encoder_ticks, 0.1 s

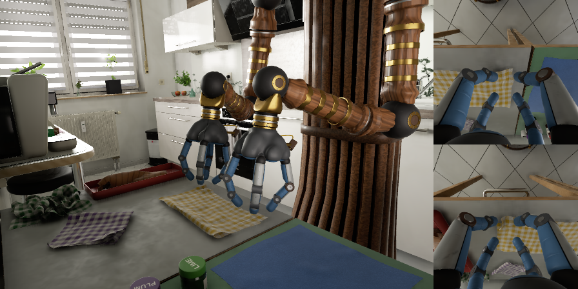R joints -89 -11 62 118 4 -101 -15, 530 -101 806, 21 0 -98, 70 70 15, 55, tips 0 -38 179, 37 0 179, 0 37 179, -38 0 178. L joints -65 -5 48 117 0 -101 -28, 548 145 805, 21 0 -98, -69 71 -15, 55, tips 0 38 179, 37 0 179, 0 -37 179, -37 0 178. Torso joints 433. Base. Camera 1007 630 1100, -58 -79 -22, -80 60 -5
1039,1921,2748,3387,2092,902,1879,55,0,-38,179,37,0,179,0,37,179,-38,0,178,1310,1988,2591,3375,2048,899,1731,55,0,38,179,37,0,179,0,-37,179,-37,0,178,433,0,0,2048

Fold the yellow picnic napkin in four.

1040,1930,2752,3399,2096,878,1874,59,0,-41,179,40,0,179,0,40,179,-41,0,178,1281,1956,2605,3406,2064,893,1761,60,0,41,179,41,0,179,0,-40,179,-41,0,178,433,0,0,2048
